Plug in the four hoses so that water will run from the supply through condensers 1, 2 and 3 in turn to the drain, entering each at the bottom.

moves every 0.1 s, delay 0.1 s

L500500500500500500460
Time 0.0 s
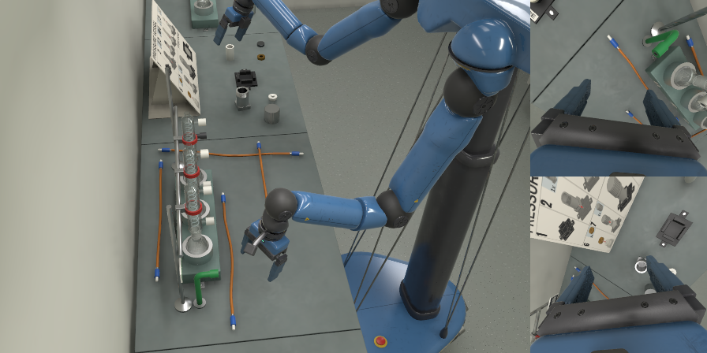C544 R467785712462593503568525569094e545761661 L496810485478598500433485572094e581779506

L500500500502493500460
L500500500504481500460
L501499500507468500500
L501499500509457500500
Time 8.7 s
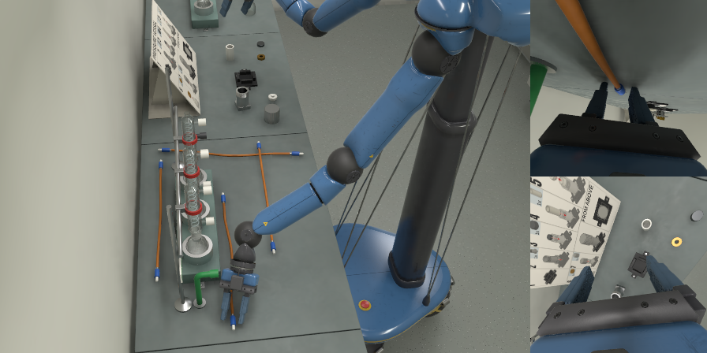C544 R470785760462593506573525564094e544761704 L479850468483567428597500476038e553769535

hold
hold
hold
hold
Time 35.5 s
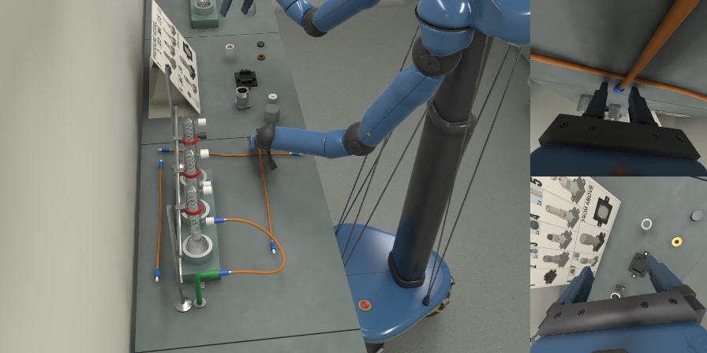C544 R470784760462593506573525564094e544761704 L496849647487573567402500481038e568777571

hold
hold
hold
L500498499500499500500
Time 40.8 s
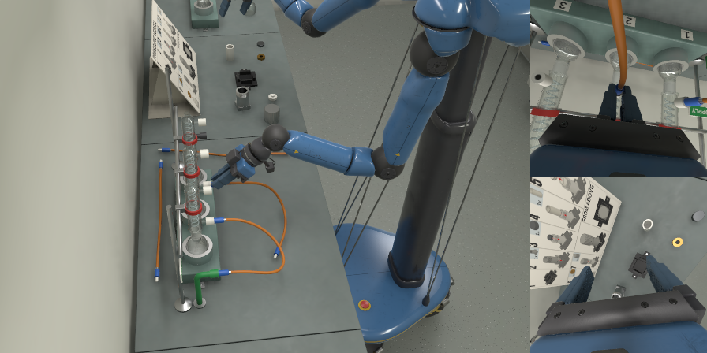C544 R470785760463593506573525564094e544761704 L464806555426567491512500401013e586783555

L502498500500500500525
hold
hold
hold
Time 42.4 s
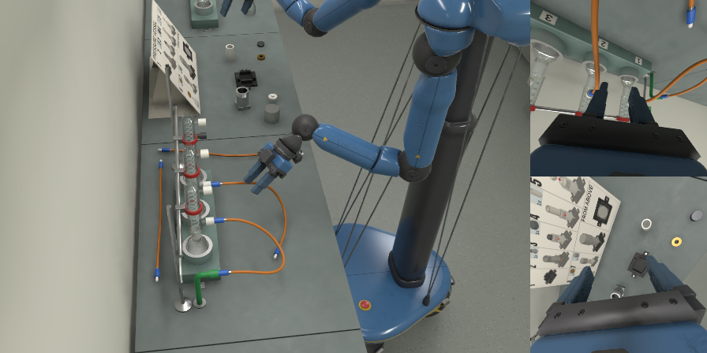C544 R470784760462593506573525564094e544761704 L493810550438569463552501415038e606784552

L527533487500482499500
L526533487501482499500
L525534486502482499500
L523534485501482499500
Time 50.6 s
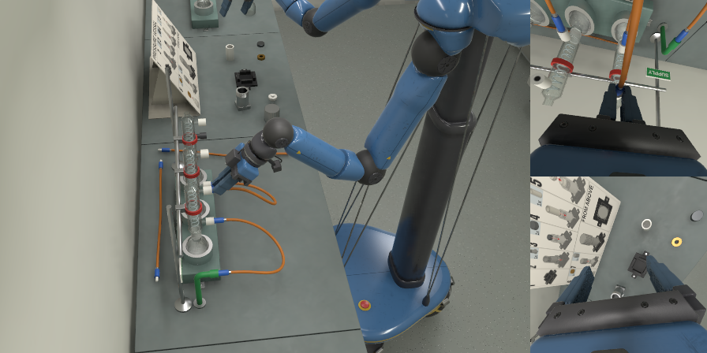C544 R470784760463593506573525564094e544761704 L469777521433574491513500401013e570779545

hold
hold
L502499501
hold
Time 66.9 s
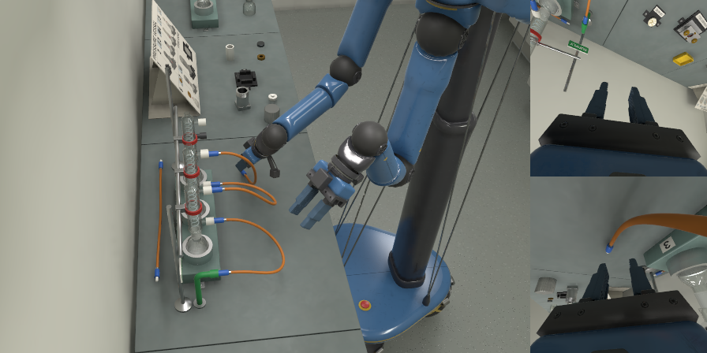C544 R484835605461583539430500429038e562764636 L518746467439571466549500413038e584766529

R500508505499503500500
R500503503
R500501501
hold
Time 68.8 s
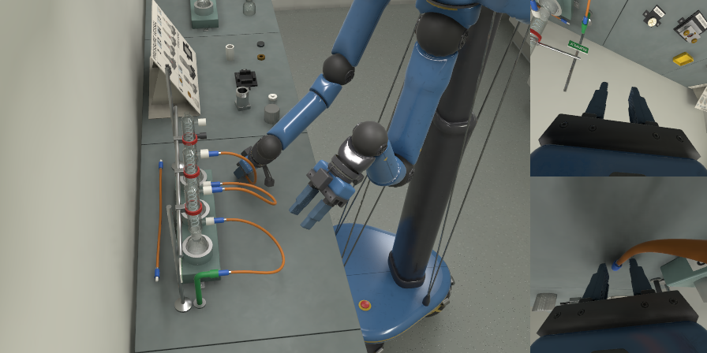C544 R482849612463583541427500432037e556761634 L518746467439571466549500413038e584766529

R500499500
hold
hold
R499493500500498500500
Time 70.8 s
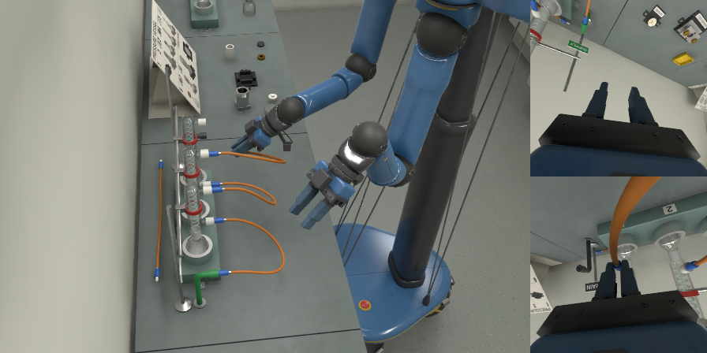C544 R476809592427568498503500400013e576769649 L518746467439571466549500413038e584766529

R491497496499495501500
R495499498499497501500
hold
hold
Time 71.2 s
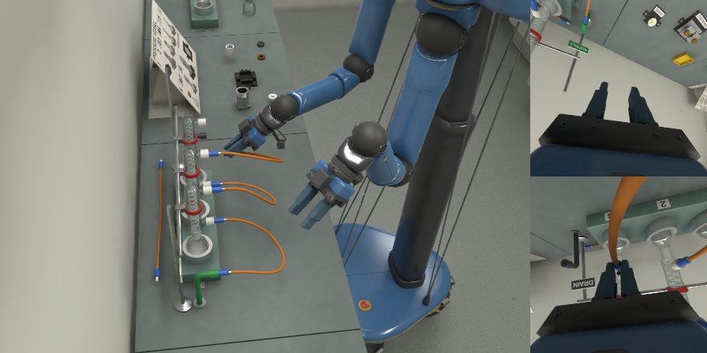C544 R471807590426567490512499401013e574769649 L518746467439571466549500413038e584766529

R500499500
hold
R500500500
hold
hold
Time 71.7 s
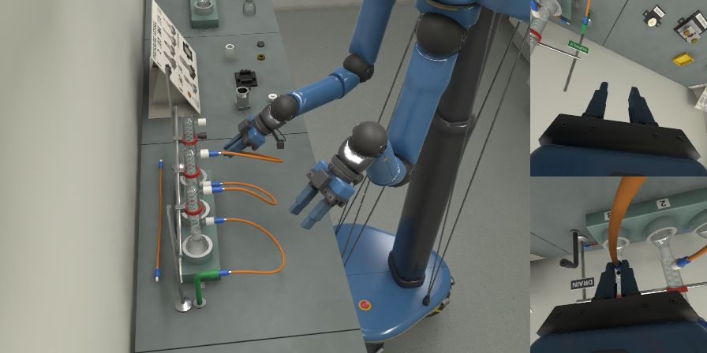C544 R471808590426567490513499401013e574769649 L518746467439571466549500413038e584766529

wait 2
R490497503
R480496505501500501500
R480497502
R484499499
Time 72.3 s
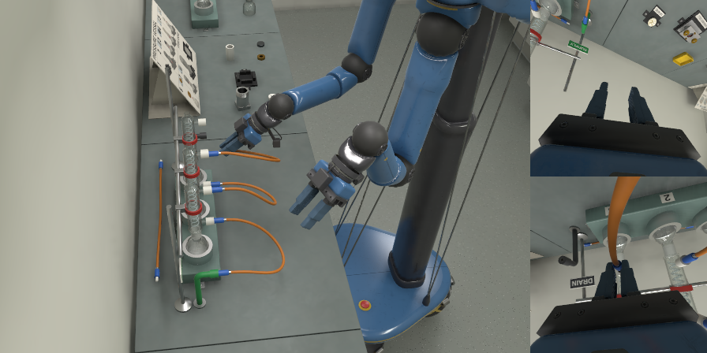C544 R467807591426566491513500401013e572768648 L518746467439571465549500413038e584766529

R487499498500500501500
R488498498
R488498499499500502500
R484498498499500503500
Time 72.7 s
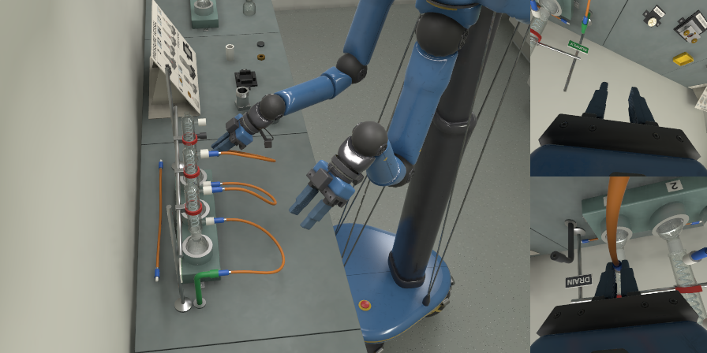C544 R461807590426566491513501401013e567767645 L519746467438571465549500413038e584766529

R482498498500500504500
R479498498
R480498498499500504500
R485498498 L494502499
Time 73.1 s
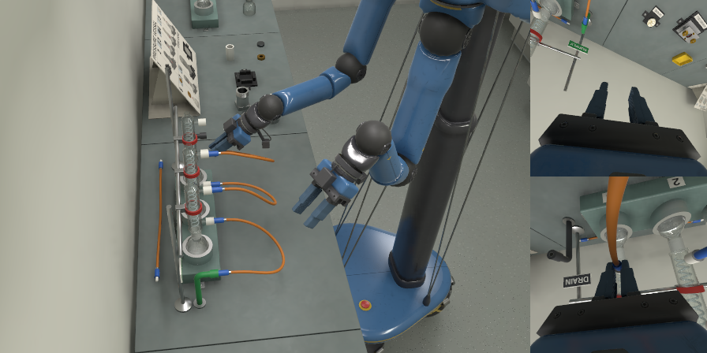C544 R459807590425566491513501401014e566766644 L520746467438571465549500413038e584766530

R494498500499500501500
R502499501500500499500
R504499501
R503499501500500500500
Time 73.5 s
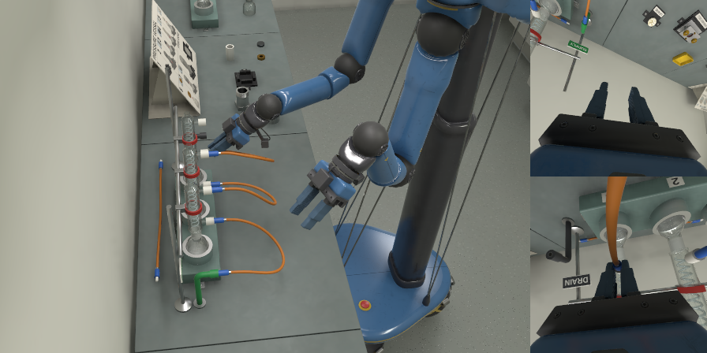C544 R459807590426566491513500401013e566767645 L518746467439571466549500413038e584766529

R503499501
hold
R503499501500500500529
hold
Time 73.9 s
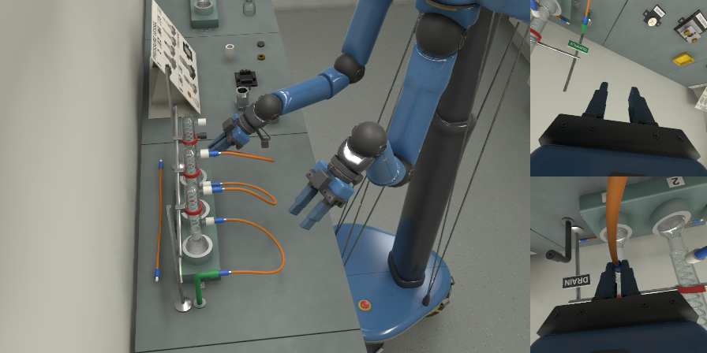C544 R459807590426566490513500401013e566767645 L518746467439571466549500413038e584766529

hold
hold
hold
hold
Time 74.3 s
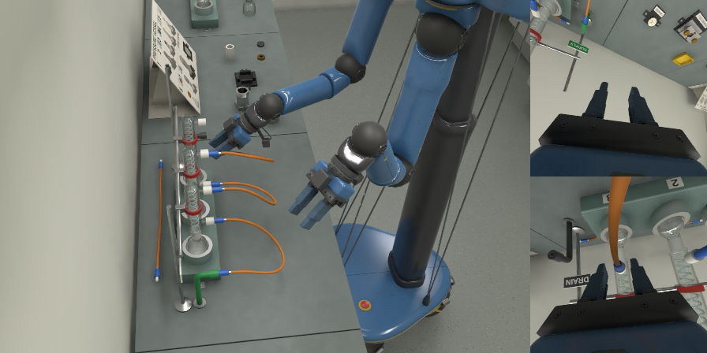C544 R460806590426566490513500401042e567767645 L518746467439571465549500413038e584766529

R501499500
R507493503500499499500
R514484508500497499500
R514475519500493500500
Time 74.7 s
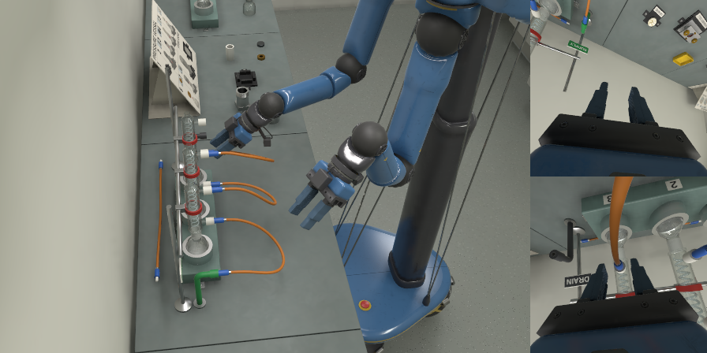C544 R463804591427567489514500401042e570768647 L518746467439571466549500413038e584766529

R509469528500490500500
R499469534500489499500
R489471536501488499500
R482474535501488499500
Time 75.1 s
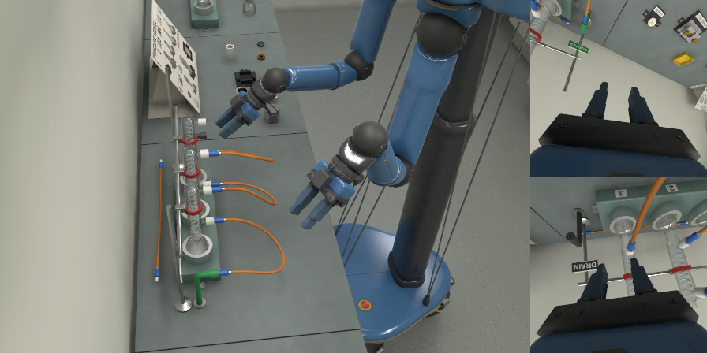C544 R465793602429567480527500404042e574769653 L518746467438571466549500413038e584766529

R479475534501487499500
R477476533501487499500
R476476532500487499500
R474477532500486500500
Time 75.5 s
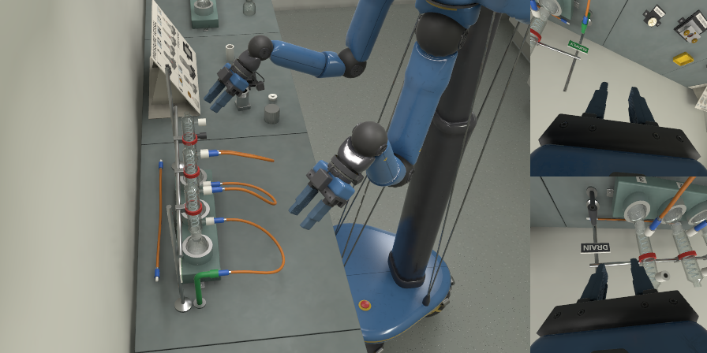C544 R457781617435569467546500411042e567768655 L518746467439571466549500413038e584766529

R472479531500485500500
R469479528500485500500
R467479526500486500500
R464480523500486501500
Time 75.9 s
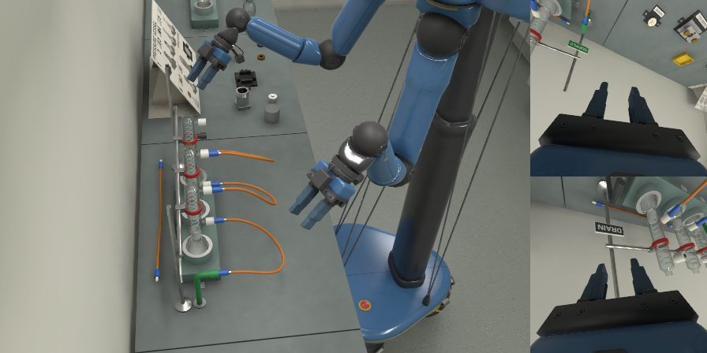C544 R444771631445569453565500424042e550763660 L518746467439571466549500413038e584766529

R462480519500485501500
R461480513500485500500
R460481507499485500500
R464484499499487501500
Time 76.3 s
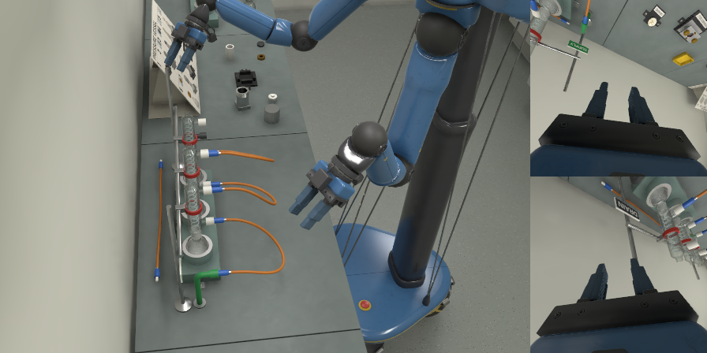C544 R427763639457568441581500441042e528748666 L518746467439571466549500413038e584766529

R470488492500489501500
R479492489500492500500
R486495490500495500500
R494498494
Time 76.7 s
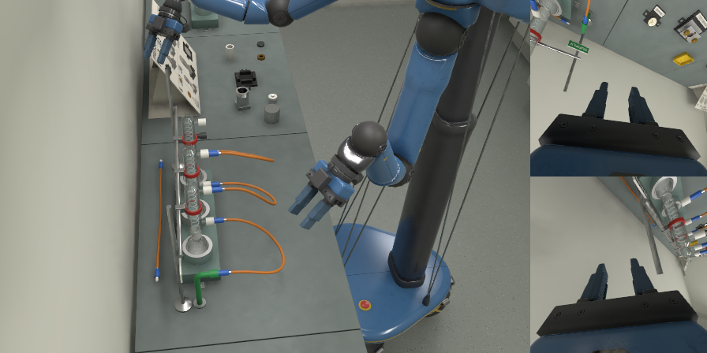C544 R413757637468567433590500456042e511729668 L518746467439571465549500413038e584766529

hold
R501500501500500500500
hold
hold
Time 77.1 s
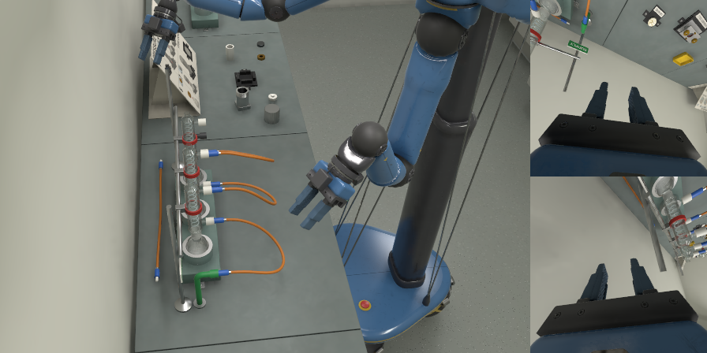C544 R412756636469567433591500458042e509726668 L518746467439571466549500413038e584766529

R500501500
R500502500 L500502500
R500505500e500506500 L500505500e500506500
R500509500e500511500 L501509500e499510499
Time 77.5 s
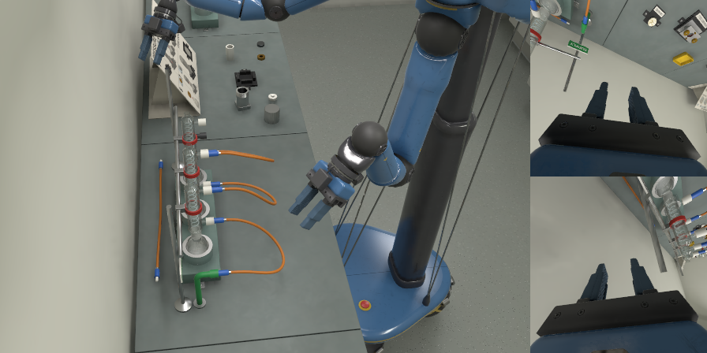C544 R412757636469567433591500458042e509726668 L518746467439571465549500413038e584766530

R500512500e500514500 L500512500e500514499
R500515500e500517500 L500515500e500516500
R500519500e500520500 L500519500e500519501
R500522500e500521500 L500522500e501521502
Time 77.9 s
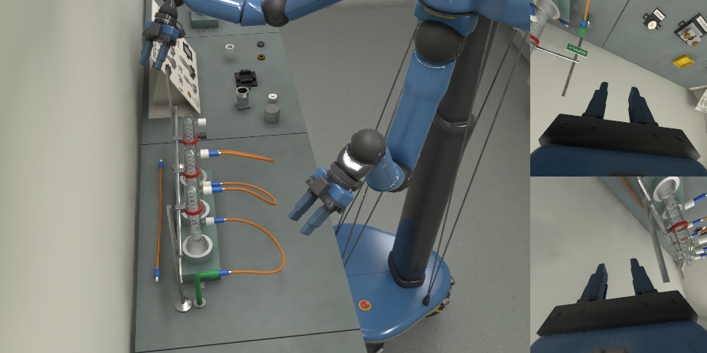C544 R412763636469567433591500458042e509732668 L518752467439571465549500413038e584772530

R500525500e501522500 L500525500e503522504
R501524500e501521500 L500524500e502521503
R501520500e500520500 L501520500e501520501
R500518500e500519500 L501518500e500520500
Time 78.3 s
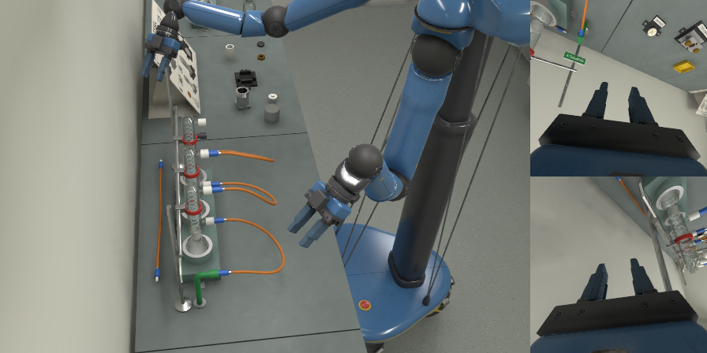C544 R412773636469567433591500458042e509741668 L518763467439571466549500413038e585781531

R500519500e500520500 L500519500e500520500
R500520500e500520500 L500520500e500520500
R500519500e500520500 L500519500e500520500
R500519500e500520500 L500519500e500520500
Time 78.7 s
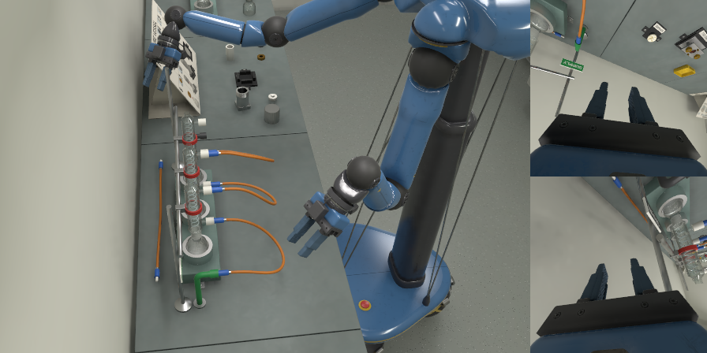C544 R412782636469567433591500458042e509750668 L518772467439571465549500413038e585790531

R500518500e500520500 L500518500e500520500
R501520500e500521500 L500520500e500520501
R501520500e500521500 L500520500e500520500
R500519500e500521500 L501519500e500520500
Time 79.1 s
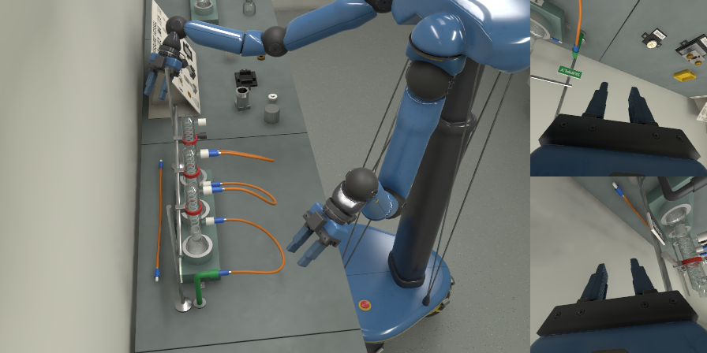C544 R412792636469567433591500458042e509761668 L518782467439571465549500413038e585801531

R500519500e500520500 L501519500e500520500
R500519500e500520500 L500519500e500520501
R500519500e500520500 L500519500e500520500
R500520500e500520500 L500520500e500520501
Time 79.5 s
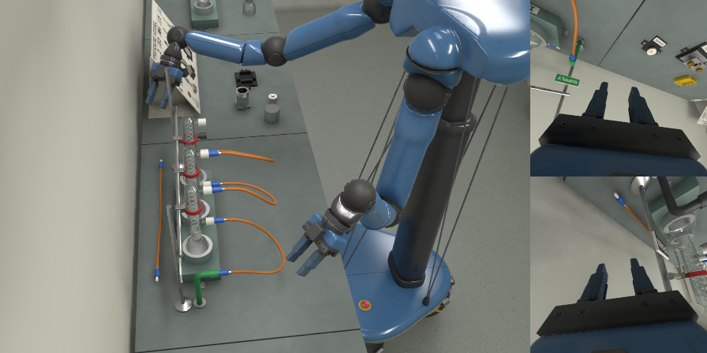C544 R412800636469567433591500458042e509768668 L518790467439571465549500413038e585808531

R500520500e500520500 L500520500e500520501
R500519500e500520500 L500519500e500520500
R500519500e500520500 L500519500e500520500
R501520500e501521500 L501520500e501520501
